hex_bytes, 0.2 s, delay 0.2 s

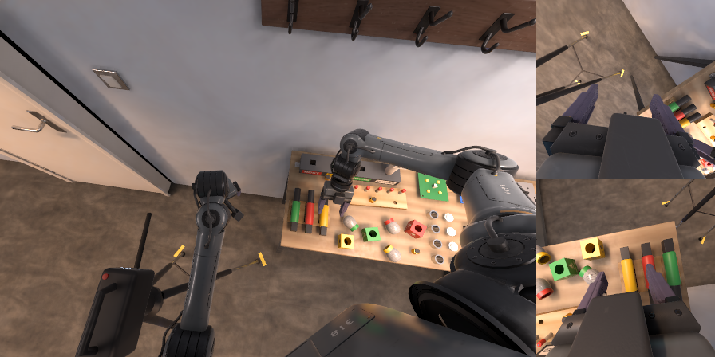R 234 830 194, -7 87 -49, -99 0 14, 70. L -149 726 206, -6 99 10, 85 0 53, 94. Base. Camera 967, 0 93 36, 100 0 0

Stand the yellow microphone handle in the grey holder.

7FB7FE80A8008008007CE800800800800800800000800800800
